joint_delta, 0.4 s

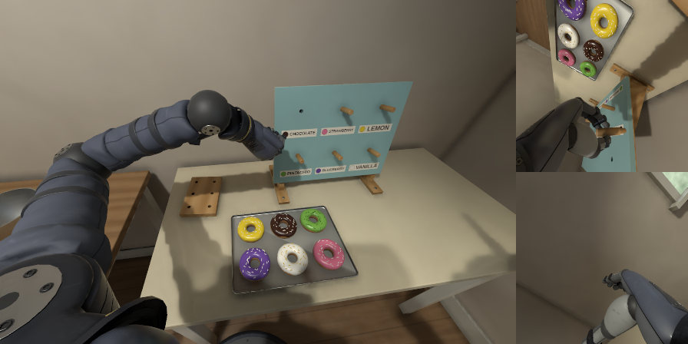R joints 50 68 -4 137 19 -102 138, 473 -429 471, 100 2 -1, 1 -100 -3, 96, tips 15 -12 123, 21 106 124, 4 106 125, -13 107 122, -28 104 102. L joints 75 58 -56 129 65 -71 -92, 542 175 269, 98 -4 -18, 17 59 79, 8, tips 15 -35 124, 24 -59 125, 7 -57 125, -10 -42 56, -22 -42 51. Torso joints 594. Head 24 42. Camera 126 34 532, 68 30 -67, 41 -91 0

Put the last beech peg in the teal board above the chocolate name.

R499500501500500501500500 L574361440452404425431492t501491497i499505499m500503499r500500500l500500500 E499500
